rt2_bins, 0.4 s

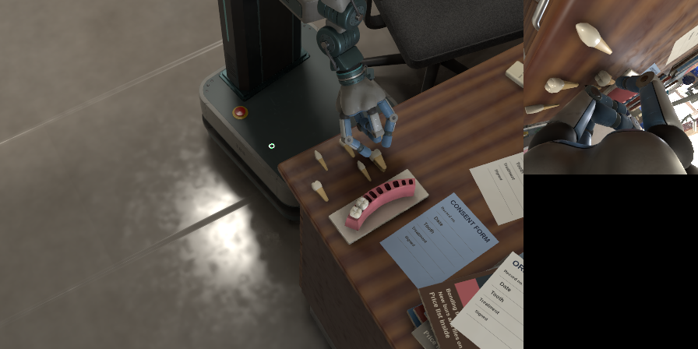R 481 -177 51, 67 -12 -73, 72 -12 68, 0, tips 0 22 128, 24 0 158, 0 -18 96, -24 0 157. Base. Camera 1132 -944 1737, -39 27 -88, 62 78 -3

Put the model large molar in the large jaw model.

0 127 127 114 130 128 128 255 128 128 128 128 128 128 128 128 128 128 128 128 128 128 128
